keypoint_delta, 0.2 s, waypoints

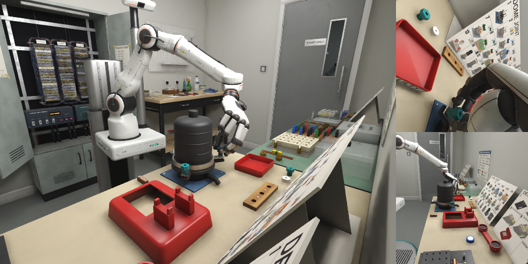R 87 268 703, -51 82 -25, 45 0 -89, 30, tips 22 41 176, 34 93 178, 9 92 178, -13 57 89, -30 54 79. Base. Camera 361, 0 29 96, 100 -1 0

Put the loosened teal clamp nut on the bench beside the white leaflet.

R509502477502498544468498545t500504500i500495500m500494499r499500505l500501506 B500500500
